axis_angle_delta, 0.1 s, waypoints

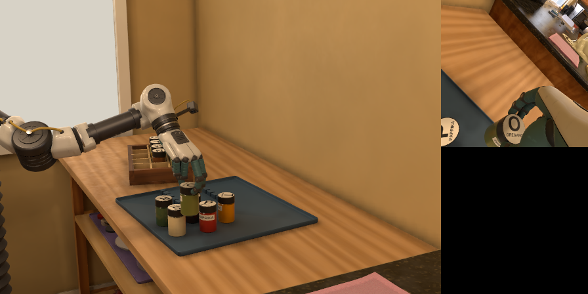R 394 -751 154, 0 0 -100, 1 -100 0, 39, tips 15 22 124, 24 75 125, 6 76 125, -10 40 58, -21 40 53. Base. Camera -465 -1883 637, 62 74 -26, 76 -65 -1

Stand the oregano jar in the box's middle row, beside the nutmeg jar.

position: 3.3 4.6 1.4; rotation: 0.14 0.22 -0.97 0.4; gripper: 2.3; thumb: 0.2 1.6 -0.3; index: -0.1 -1.0 -0.2; middle: 0.0 -0.9 -0.2; ring: 0.0 0.1 -0.1; little: 0.0 0.1 -0.2
base: 0.0 0.0 0.0
